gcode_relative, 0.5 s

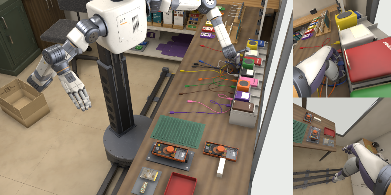R 360 -479 372, 0 0 -100, 100 0 0, 96, tips 15 -12 123, 21 106 124, 4 106 125, -13 107 122, -28 104 102. L 462 605 27, 27 21 -94, 58 -81 -1, 4, tips 13 -34 106, 18 -61 110, 7 -45 63, -10 -43 56, -22 -42 51. Base. Camera 1320 -882 1237, -58 47 -66, 67 74 -6

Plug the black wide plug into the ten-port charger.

T2 G91 G1 X-6.3 Y-3.5 Z13.9 A0.0 B-0.1 C-1.2 S11.9
T2 M100 (thumb) 3.4 4.7 0.1
T2 M100 (index) -0.4 -5.3 -1.6
T2 M100 (middle) -0.5 1.9 9.2
T2 M100 (ring) 0.1 2.7 8.1
T2 M100 (little) -0.6 1.9 5.4
